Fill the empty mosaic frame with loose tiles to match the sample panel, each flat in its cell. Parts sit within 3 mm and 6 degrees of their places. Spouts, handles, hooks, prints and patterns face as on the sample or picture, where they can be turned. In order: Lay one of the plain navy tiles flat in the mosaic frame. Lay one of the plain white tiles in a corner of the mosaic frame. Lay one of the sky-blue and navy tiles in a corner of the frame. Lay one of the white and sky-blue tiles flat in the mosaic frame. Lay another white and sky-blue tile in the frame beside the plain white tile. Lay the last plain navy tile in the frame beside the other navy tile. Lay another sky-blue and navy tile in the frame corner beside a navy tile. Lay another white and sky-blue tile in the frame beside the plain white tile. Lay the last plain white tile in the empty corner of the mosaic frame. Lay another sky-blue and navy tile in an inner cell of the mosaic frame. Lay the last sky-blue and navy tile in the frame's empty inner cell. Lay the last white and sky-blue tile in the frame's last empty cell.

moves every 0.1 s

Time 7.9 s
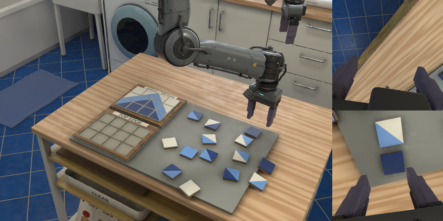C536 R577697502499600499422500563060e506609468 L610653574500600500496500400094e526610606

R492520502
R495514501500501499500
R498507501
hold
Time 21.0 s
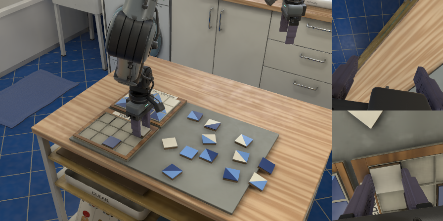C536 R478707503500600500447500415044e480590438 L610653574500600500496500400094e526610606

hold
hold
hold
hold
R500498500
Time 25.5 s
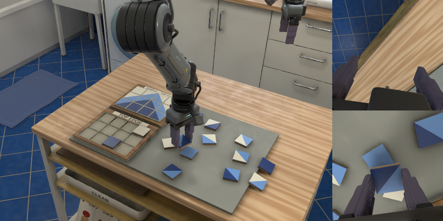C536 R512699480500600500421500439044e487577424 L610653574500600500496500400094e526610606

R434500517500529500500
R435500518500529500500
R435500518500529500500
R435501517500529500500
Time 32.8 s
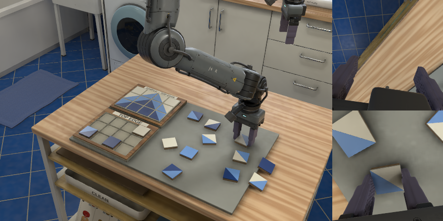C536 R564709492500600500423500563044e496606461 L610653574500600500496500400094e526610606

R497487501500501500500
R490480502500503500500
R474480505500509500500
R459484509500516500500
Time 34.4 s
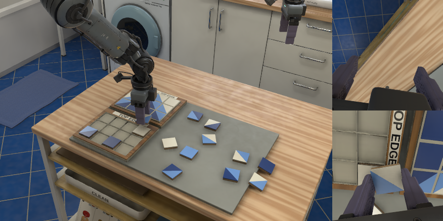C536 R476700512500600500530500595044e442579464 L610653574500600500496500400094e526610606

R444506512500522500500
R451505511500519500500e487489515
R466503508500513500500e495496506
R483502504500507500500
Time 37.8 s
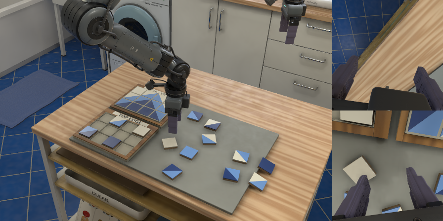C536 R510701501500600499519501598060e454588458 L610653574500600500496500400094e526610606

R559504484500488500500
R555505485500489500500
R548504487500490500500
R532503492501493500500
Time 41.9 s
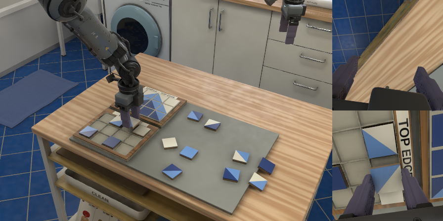C536 R469702508500600500552500585044e439576465 L610653574500600500496500400094e526610606

R494501502
R499500500500500500500
R500500500
hold
hold
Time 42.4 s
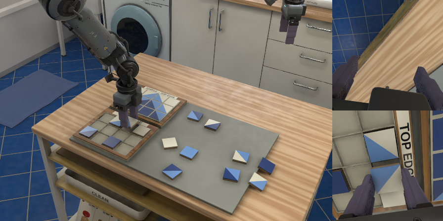C536 R468702509500600500553501585044e439575466 L610653574500600500496500400094e526610606

hold
R500503500
R500506500
R500508500
R500508500
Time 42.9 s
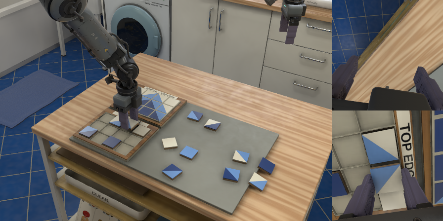C536 R468705509500600500553500585044e439577467 L610653574500600500496500400094e526610606

R500506500
R500504500
R500503499
R500502499500500500510
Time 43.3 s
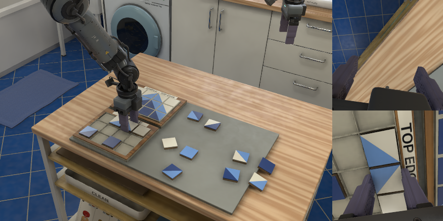C536 R468707509500600500553501585044e440578468 L610653574500600500496500400094e526610606

hold
hold
hold
hold
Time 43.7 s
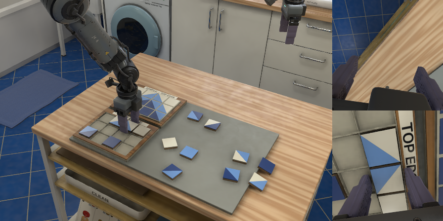C536 R468707509500600500553500585054e440578468 L610653574500600500496500400094e526610606

hold
R500498501
R501496500500500500506
R504492498
R510488495500500501500
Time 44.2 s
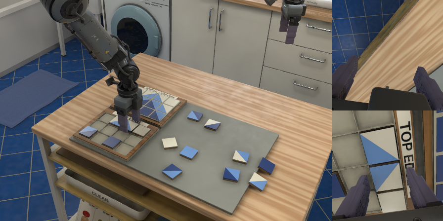C536 R469705509500600500553500585060e439577467 L610653574500600500496500400094e526610606

R525487489501500502500
R542490483502499503500
R556495477503499504500
R561498476503499504500
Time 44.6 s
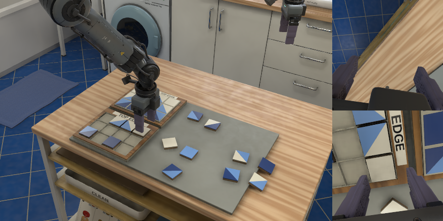C536 R485701502495600502553500585060e443578461 L610653574500600500496500400094e526610606

R564500474503499504500
R564500474503499505500
R563499474503499505500
R562500475503499505500
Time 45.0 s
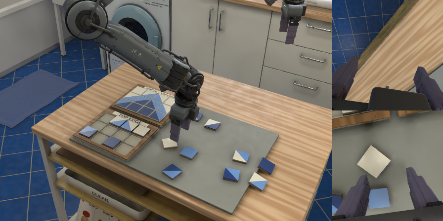C536 R510701491490599506552500586060e453591467 L610653574500600500496500400094e526610606

R562500475503499505500e550541529
R564500474503499505500
R564501474503499505500
R563502476503499505500
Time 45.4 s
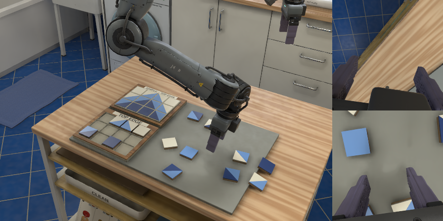C536 R541701478482598511551500586060e479607478 L610653574500600500496500400094e526610606

R563504475503498505500
R563506474503498504500
R560506475502499504500
R552506478502500504500
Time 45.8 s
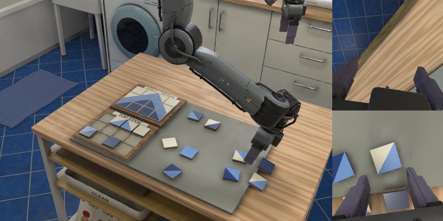C536 R565703468476596514549499587060e512610473 L610653574500600500496500400094e526610606

R535505486
R517503492500500501500
R504502498
hold
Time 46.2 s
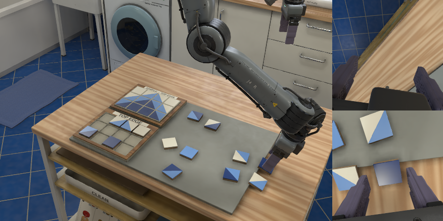C536 R579705463472595516549500587060e526606468 L610653574500600500496500400094e526610606

hold
R499501500
hold
hold
R500499500
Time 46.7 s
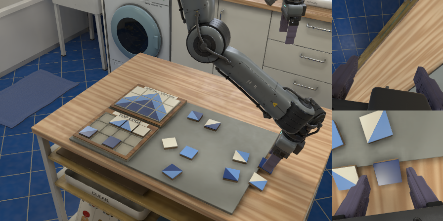C536 R579705463472595516549500587060e526606468 L610653574500600500496500400094e526610606

hold
R500498500
R500499500
R500501501
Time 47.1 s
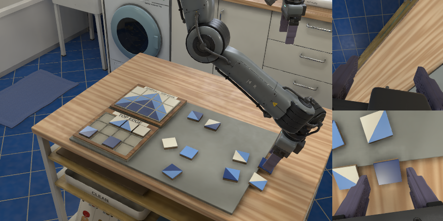C536 R579704463473595516549500587060e525606469 L610653574500600500496500400094e526610606

R500502501
R500501500
hold
hold
hold
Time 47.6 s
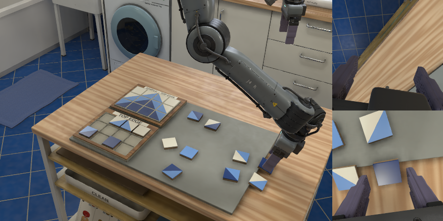C536 R578705463472595516549500587060e526606469 L610653574500600500496500400094e526610606

R499504500501500500500
R498508501
R498510501501500500500
R498511502
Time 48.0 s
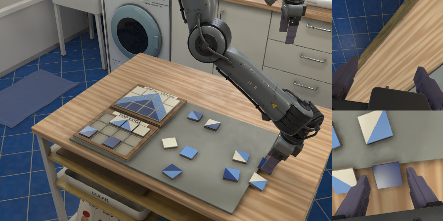C536 R578708463472595517549499587060e527605468 L610653574500600500496500400094e526610606

R498509501
R498506501500500500480
hold
R500501500
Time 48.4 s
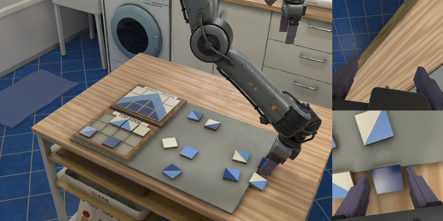C536 R577711464472595517549499587060e528605468 L610653574500600500496500400094e526610606

hold
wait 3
R500500500500500500495
hold
hold
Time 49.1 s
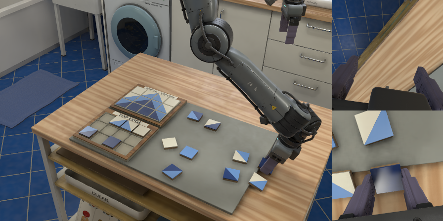C536 R577711464472595517549499587044e528605467 L610653574500600500496500400094e526610606

R500497500
R499493501
R496484502
R491477503500500499500
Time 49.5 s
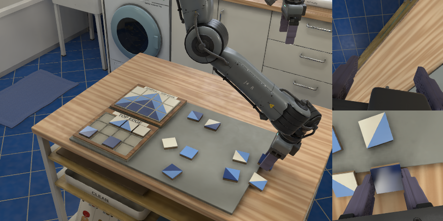C536 R576706464473595517549498587044e524606469 L610653574500600500496500400094e526610606

R475477506499501498500
R458482509499501498500
R445491512498500498500e444508520
R441497512497500498500e436501513
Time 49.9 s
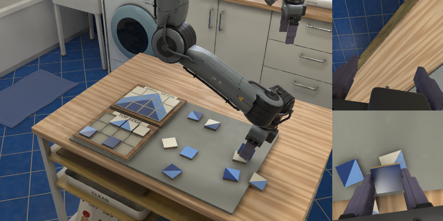C536 R557699468477596514549499587044e504611477 L610653574500600500496500400094e526610606

R438499513498501497500e431494508
R438500514498501496500
R438501514498501497500
R439501514498501497500
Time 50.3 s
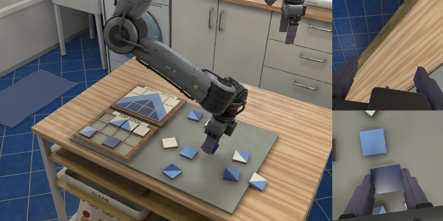C536 R530699475481598511551500586044e473605478 L610653574500600500496500400094e526610606

R440500514498501496500
R439500514498500496500
R439500514498500496500
R439500514498501496500
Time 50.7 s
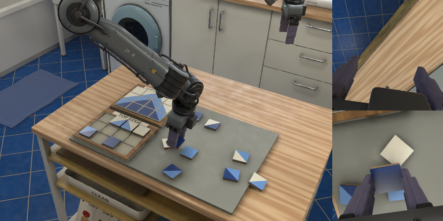C536 R507699480486599508551500586044e448588471 L610653574500600500496500400094e526610606

R439500513497501496500
R440500513497501496500
R440501513497501496500
R439502513497501496500e481471500
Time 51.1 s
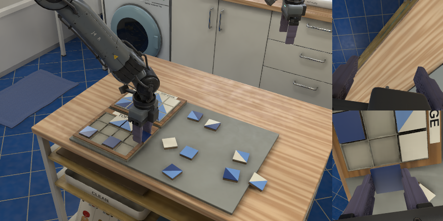C536 R477699487493600504552500585044e434571468 L610653574500600500496500400094e526610606

R440503514497501496500e493479483
R440505512498501497500e503488474
R444505510498500497500e503494485
R451505510498500497500e500499499
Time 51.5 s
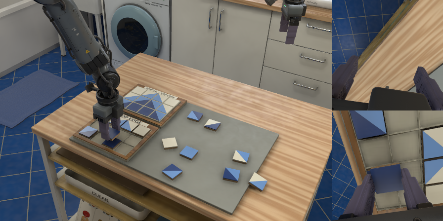C536 R451701493498600501553500585044e433564461 L610653573500600500496500400094e526610606

R467504508e498500505
R483502504499501499500e498501505
R494501501
hold
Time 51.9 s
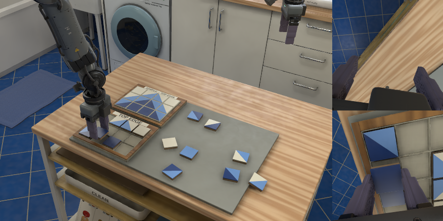C536 R444702494500600500553500585044e433564463 L610654574500600500496500400094e526610606

R500500500
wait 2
R500503500
R500506500e505507497
R500508501e508509495
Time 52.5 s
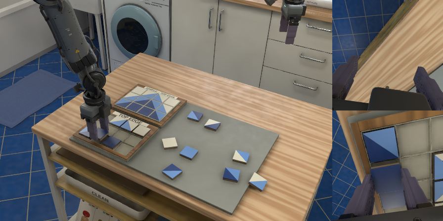C536 R444704495500600500554500584044e433566462 L610653574500600500496500400094e526610606

R500508500e507509496
R500506500e506507497
R500504500e506506495
R499503500e505504495
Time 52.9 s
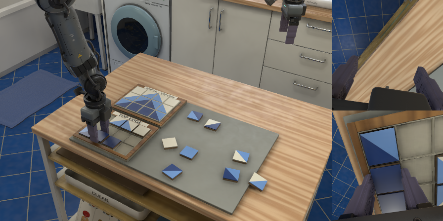C536 R444706495500600500554500584044e436569461 L610653574500600500496500400094e526609606

R500502499500500500510e504504495
R500500500
hold
hold
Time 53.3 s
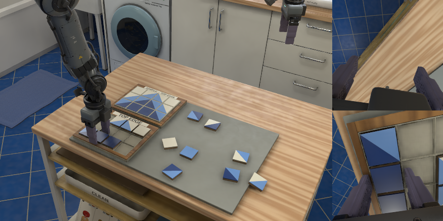C536 R444707495500600500554500584054e437570459 L610653574500600500496500400094e526610606

hold
hold
R500499500
R501496500500499500506e504500492
R503491498500498500500e508499483
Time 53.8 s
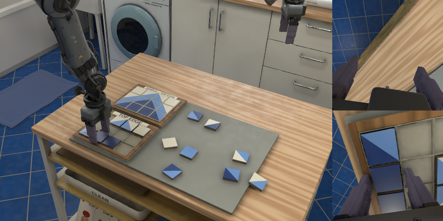C536 R444706495500600500553500585054e438570458 L610653574500600500496500400094e526610606

R509488494500495500500e512498476
R523489486500485500500e526502462
R537491477500476500500e541506452
R549495468500470500500e545503453
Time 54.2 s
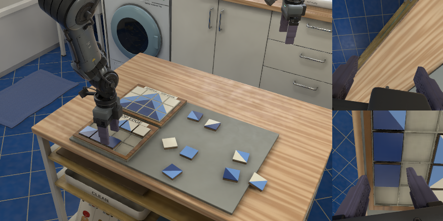C536 R456701487500600499528501596060e449571442 L610653574500600500496500400094e526610606

R552498466500466500500e542499460
R554500466500464500500
R555501466500464500500
R556503465500465500500
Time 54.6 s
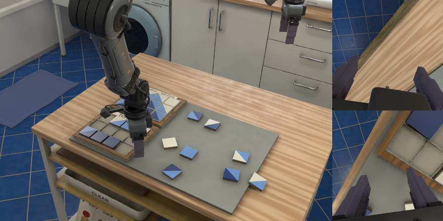C536 R480701471501600499474501597060e467570427 L610653574500600500496500400094e526610606

R555504466500465501500e533496482
R551504469500467501500
R544504472501471500500
R530504481501481500500
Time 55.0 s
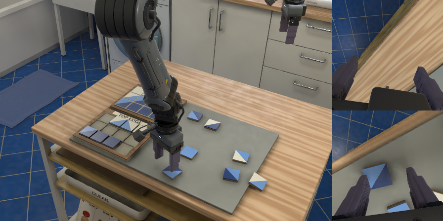C536 R499703459500600500436500577060e480568420 L610653574500600500496500400094e526609606

R516502490500490500500
R505501497
R501500499
R500500500500500500500
hold
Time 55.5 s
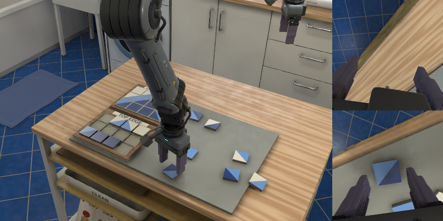C536 R503703457500600500429500570060e483569419 L610653574500600500496500400094e526609606

R500501500
R500504500
R501507500
R500510501
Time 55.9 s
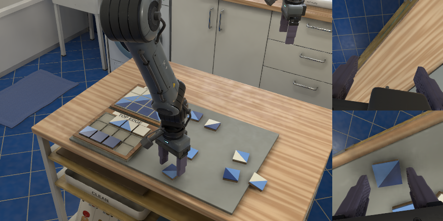C536 R504705457500600500429500571060e482570420 L610653574500600500496500400094e526609606

R500511501
R499509500
R500506500500500500480
R500503500
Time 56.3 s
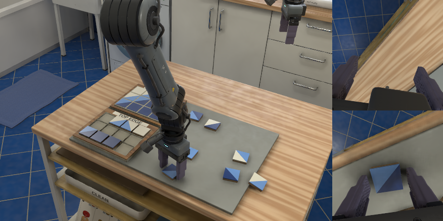C536 R504709457500600500429500571060e482573422 L610653574500600500496500400094e526609606

R500502500
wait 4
R500500500500500500495
hold
hold
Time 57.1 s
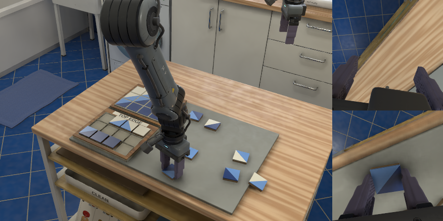C536 R504709457500600500429500571044e482573423 L610653574500600500496500400094e526609606

R500497500
R500493500
R498486501500497500500
R495481503500492500500
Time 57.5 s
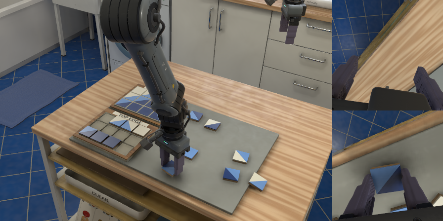C536 R503705457500600500427500568044e482571421 L610653574500600500496500400094e526609606

R485481508500481500500
R476484515500469500500
R469490520500460500500
R466496522500454500500
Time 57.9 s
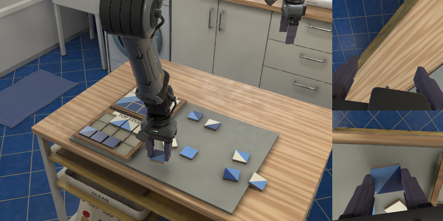C536 R492699464500600500403500524044e482566418 L610653574500600500496500400094e526609606

R464500523500452499500
R464502523500452499500
R464504523500452500500
R466505522500453500500
